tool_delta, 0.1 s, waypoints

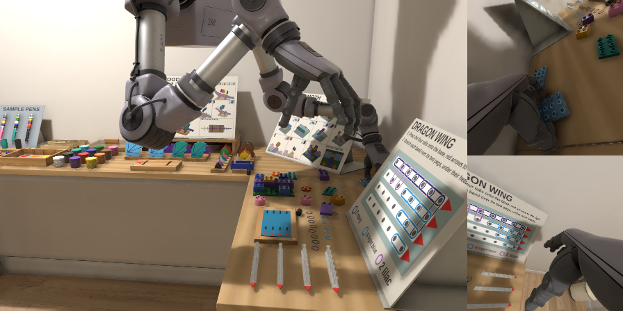R 139 107 637, 0 100 0, 88 0 -48, 96, tips 15 -12 123, 26 105 124, 5 106 125, -16 106 122, -40 102 103. L 469 414 1226, 0 100 0, -19 0 98, 30, tips 15 -15 110, 24 -78 111, 5 -43 74, -11 -40 66, -27 -38 59. Base. Camera 414, 0 25 97, 100 1 0

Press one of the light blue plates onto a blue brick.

R500500499500500501500t500500500i500500500m500500500r500500500 L500500503499499499482t501491498i499504498m500500500r500500499l500500500 B500501500
